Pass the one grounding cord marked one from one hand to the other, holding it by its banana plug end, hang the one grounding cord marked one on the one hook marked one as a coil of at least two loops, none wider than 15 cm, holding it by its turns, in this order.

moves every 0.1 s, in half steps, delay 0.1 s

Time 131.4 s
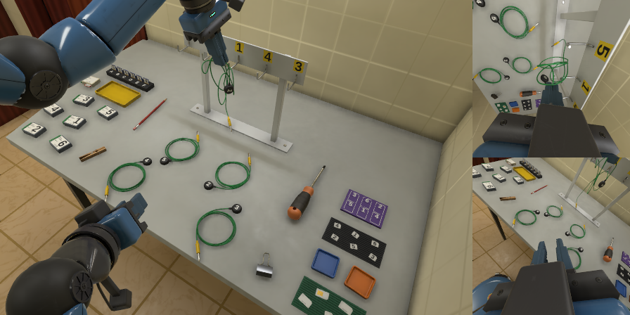C548 R455614327505554584587457523022e470590200 L492591407529595508560476576001e428558343

hold
hold
hold
hold
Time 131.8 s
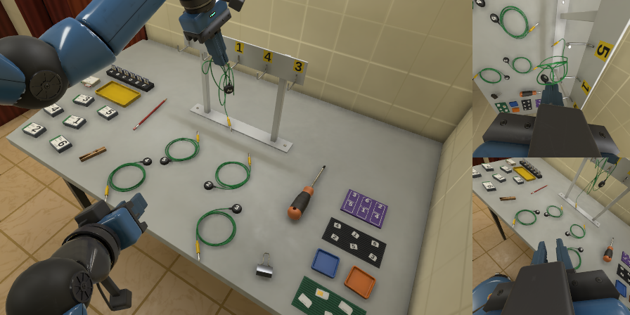C548 R455614327505554584587457523022e470590200 L492591407529595508560476576001e428558343

hold
hold
hold
hold
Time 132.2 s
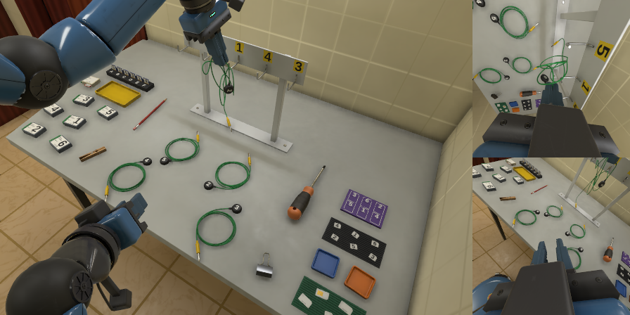C548 R455614327505554584587457523022e470590200 L492591407529595508560476576001e428558343

hold
hold
hold
hold
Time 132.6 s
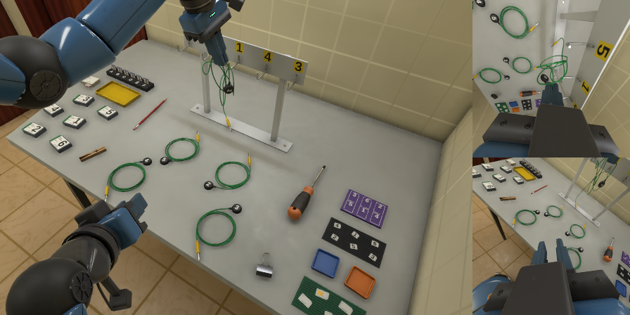C548 R455614327505554584587457523022e470590200 L492591407529595508560476576001e428558343

hold
hold
hold
hold
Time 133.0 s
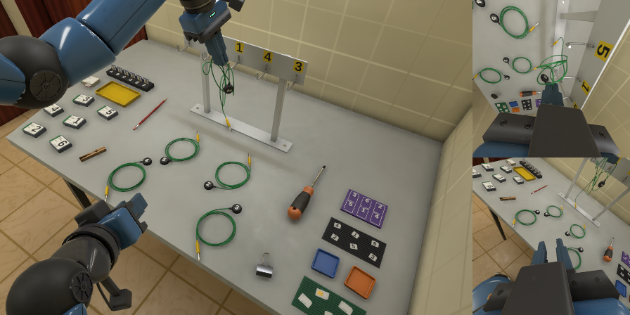C548 R455614327505554584587457523022e470590200 L492591407529595508560476576001e428558343

hold
hold
hold
hold
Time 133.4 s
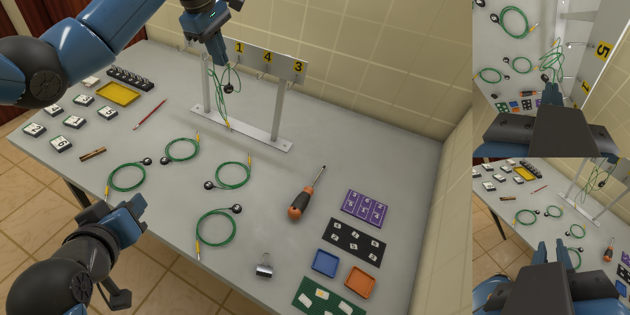C548 R455614327505554584587457523022e470590200 L492591407529595508560476576001e428558343

hold
hold
hold
hold
